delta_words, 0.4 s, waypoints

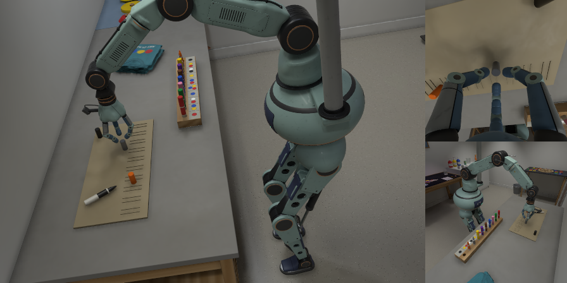R -448 869 1119, 0 100 0, 59 0 81, 28, tips 0 -22 147, 19 11 146, -18 11 146. Base. Camera 1720, -9 64 76, 99 13 0

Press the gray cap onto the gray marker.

R down 2 tipaway 0 open 1t500500500i500500500m500500500 B500500500
